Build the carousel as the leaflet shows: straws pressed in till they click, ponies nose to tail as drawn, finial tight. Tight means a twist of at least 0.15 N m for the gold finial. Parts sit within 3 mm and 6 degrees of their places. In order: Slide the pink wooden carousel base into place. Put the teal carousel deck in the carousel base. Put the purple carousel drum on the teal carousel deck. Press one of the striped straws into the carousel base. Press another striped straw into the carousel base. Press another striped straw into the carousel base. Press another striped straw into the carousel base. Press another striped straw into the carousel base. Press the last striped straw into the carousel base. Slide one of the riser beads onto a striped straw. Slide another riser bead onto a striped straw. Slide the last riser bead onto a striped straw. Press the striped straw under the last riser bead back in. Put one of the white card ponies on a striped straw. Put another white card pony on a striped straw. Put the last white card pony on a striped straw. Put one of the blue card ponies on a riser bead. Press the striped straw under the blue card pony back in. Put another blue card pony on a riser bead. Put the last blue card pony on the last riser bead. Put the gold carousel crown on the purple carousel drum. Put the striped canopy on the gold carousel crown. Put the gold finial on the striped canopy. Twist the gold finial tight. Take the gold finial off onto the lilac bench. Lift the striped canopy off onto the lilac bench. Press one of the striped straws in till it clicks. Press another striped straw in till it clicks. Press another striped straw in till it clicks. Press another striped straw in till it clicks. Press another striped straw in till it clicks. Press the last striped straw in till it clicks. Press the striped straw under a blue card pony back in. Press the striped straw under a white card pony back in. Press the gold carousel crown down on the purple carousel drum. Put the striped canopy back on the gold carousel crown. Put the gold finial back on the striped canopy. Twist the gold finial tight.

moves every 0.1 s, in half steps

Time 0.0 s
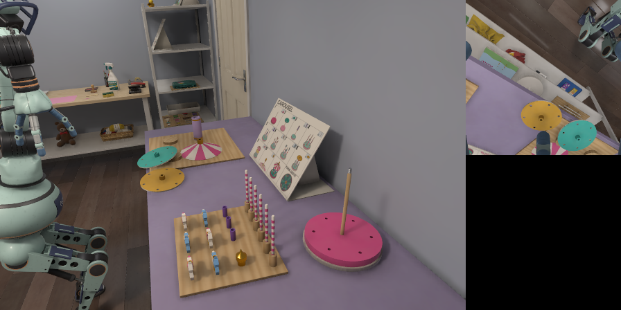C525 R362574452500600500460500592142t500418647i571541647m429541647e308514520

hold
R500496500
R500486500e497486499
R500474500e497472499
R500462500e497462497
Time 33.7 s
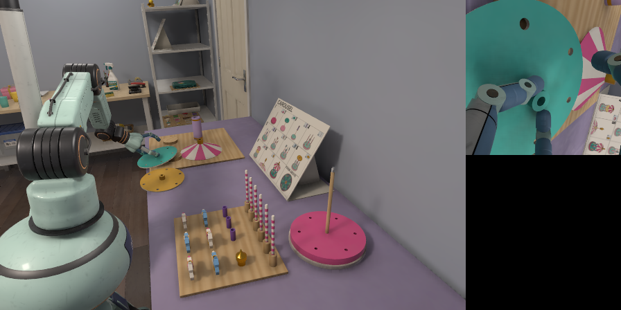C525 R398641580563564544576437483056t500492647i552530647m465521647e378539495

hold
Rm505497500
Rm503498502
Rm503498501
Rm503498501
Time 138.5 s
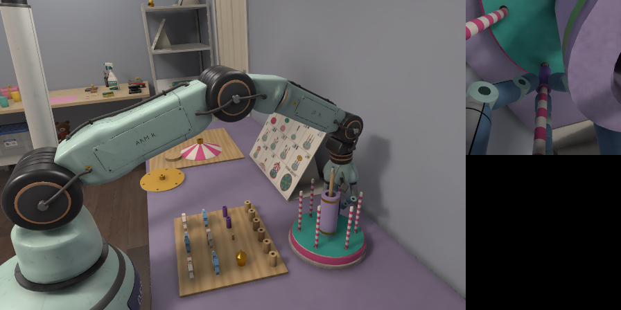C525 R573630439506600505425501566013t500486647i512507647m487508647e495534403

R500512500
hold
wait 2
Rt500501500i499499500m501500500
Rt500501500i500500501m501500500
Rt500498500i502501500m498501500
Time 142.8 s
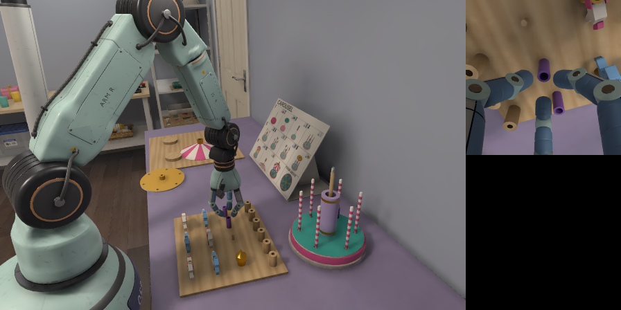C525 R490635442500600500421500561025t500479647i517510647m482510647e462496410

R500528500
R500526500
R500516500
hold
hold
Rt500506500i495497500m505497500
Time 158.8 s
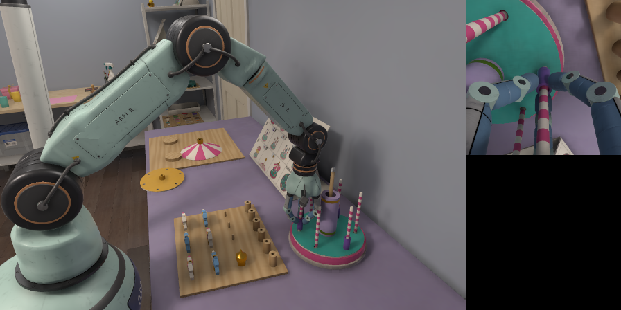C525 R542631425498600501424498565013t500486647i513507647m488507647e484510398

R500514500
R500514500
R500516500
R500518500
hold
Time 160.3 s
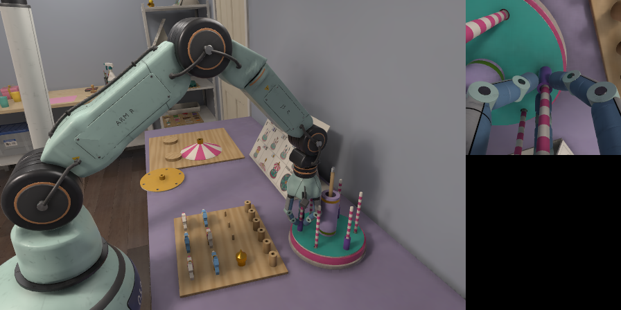C525 R543632426499600502424498565014t500485647i514508648m487507647e485511398

Rt500494500i505503499m494503500
Rm496502500
Ri502501500
Rt500500499
R497502499
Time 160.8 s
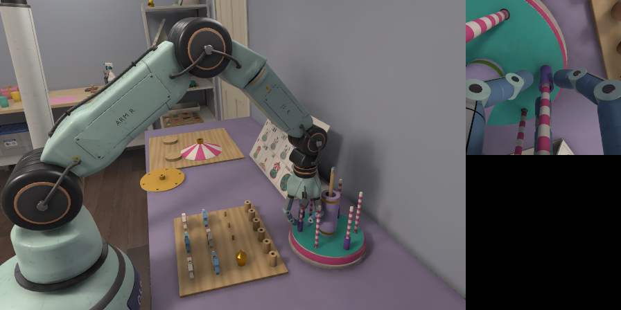C525 R543632426499600502424498565025t500480647i518510647m483510647e485511398

R496498500499500503500i499500500
R496478500
R497448499
R499428498
R500420500
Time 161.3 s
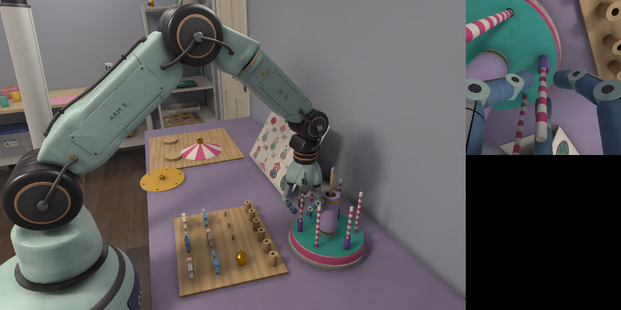C525 R542620425499600501424498565024t500480646i517510647m483510647e481506396

R500420500
R500424500
R501436502
R499454503497500499500
R501474502497500497500
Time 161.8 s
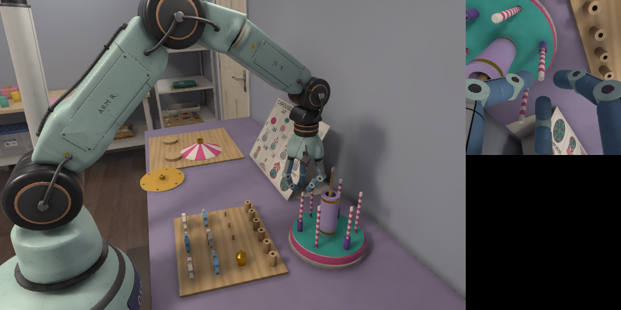C525 R542603426499600500424499566024t500480646i517510647m482510647e475498394

R501490502
hold
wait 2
Rt500504500i495497500m505497500
R503502497
R504502494t500504501i495497500
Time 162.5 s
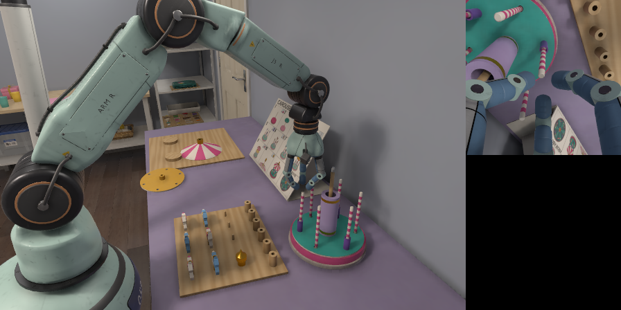C525 R542603425500600500424500566018t500483646i514508647m485508647e474497394

R503500497t500504500i494497499m505497499
Rt500505500i495497500m505497500
Rt500506500i495497500
Rt500505500i495497500m504498500
Rt500505500i495497500m505497500
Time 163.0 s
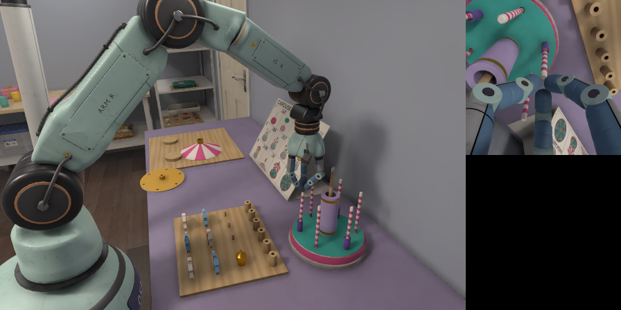C525 R543603425500600500424500566004t500490647i508505647m491505647e474497394

R500504500t500505500m505497500
R500510500t500502499i497498498m502499499
R500514500t500505498i493496496m506497497
R500514500t500506497m507496496
R500514500
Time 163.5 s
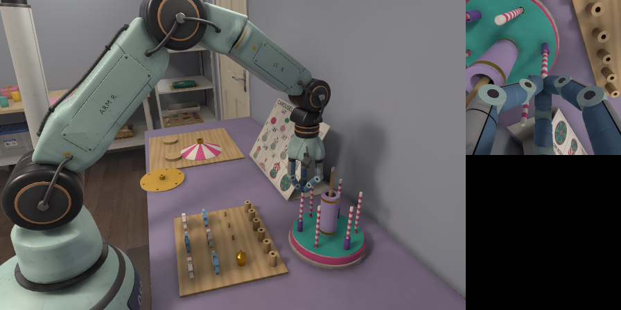C525 R543605425500600500424500566000t500492647i506504647m493504647e475498394

R500514500t500505498
R500514500
R498514501t500507497i491494495m508495495
R497516503
R495518504
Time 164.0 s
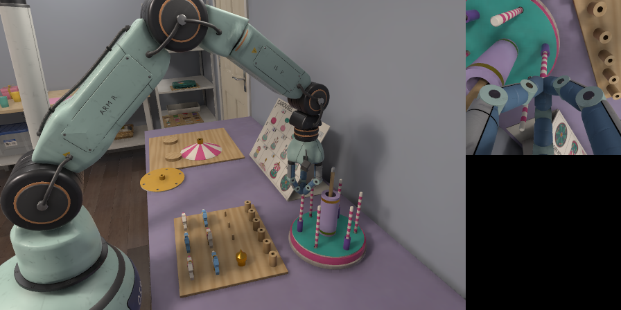C525 R543607425500600500424500566000t500493647i505503647m494503647e476499394

R497520503
R496520502
R498522501
hold
hold
hold
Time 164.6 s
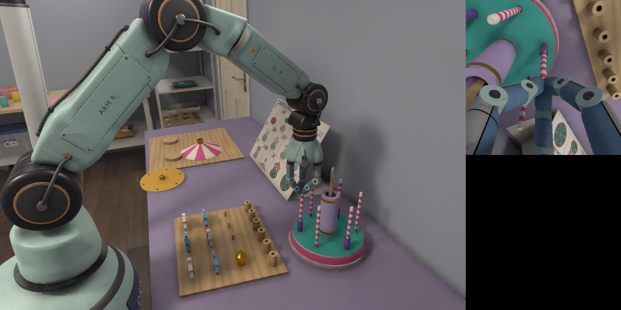C525 R542607426501600500424500565000t500494647i504503647m494503646e475499395

R501498502t500503499i496497498m504498498
R500490500t500501500i500499500m501500500
R500476500500502500500t500497500i504502500m497502500
R493464499500506500500t500487499i513507499m488507499
R475474497500516500500t500487499m489506499
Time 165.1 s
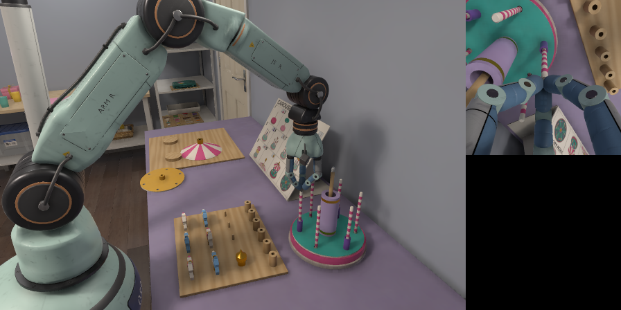C525 R541602426500600500426500567005t500489647i508505647m491505646e473497394

R455498495500530500500m491505500
R435518494500550500500
R424528494500566500500
R420534496500576500500
R420538496498580501500
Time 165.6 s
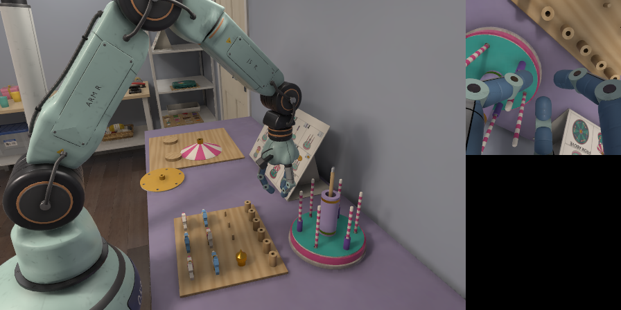C525 R524607424501600500466500594025t500479646i518510646m482510646e465489392

R423538497499580503500
R426536500501580502500
R429536501500580500500
R429536501500580500500
R429536501500580500500
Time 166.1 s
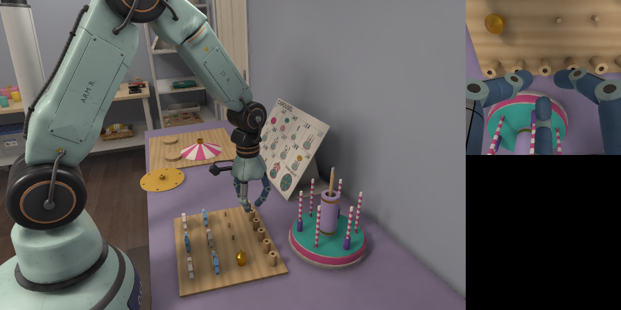C525 R504617424500600500540500592026t500479646i518510646m482510646e459486394

R427536502500582500500
R423536501501582502500
R420534500501578502500
R426530500500570500500
R435526500500558500500
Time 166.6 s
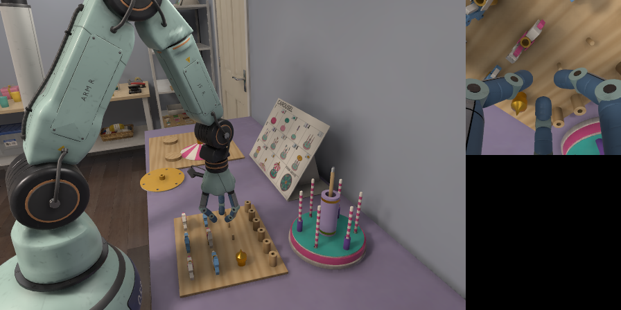C525 R484626424500600500590500543026t500479646i518510646m482510646e456486397

R452522500500540500500
R471516499500522500500
R488508498501510502500
R497502499
hold
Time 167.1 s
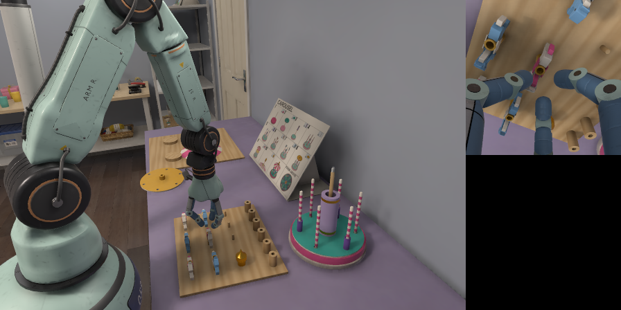C525 R477629424500600500597500523026t500479646i518510646m482510646e455486400

R500500500500500500500
hold
hold
R500508500
R502520499
R502534499
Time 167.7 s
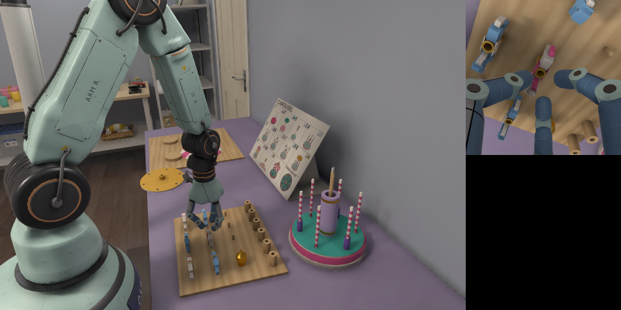C525 R477632424500600500597500523026t500479646i518510646m482510646e456488401

R502542499
R500536500
R499524498
R499512498
hold
